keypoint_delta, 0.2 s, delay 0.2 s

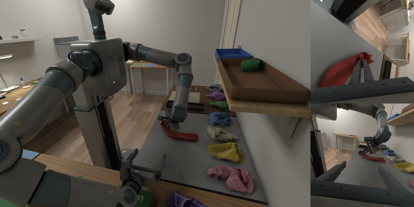R -53 523 499, 27 24 93, 96 1 -28, 125. L 50 587 821, -18 71 68, -19 -71 68, 10. Camera 1377, -2 46 89, 100 5 0

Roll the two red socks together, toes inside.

R500500500 L494477523510544461519542429
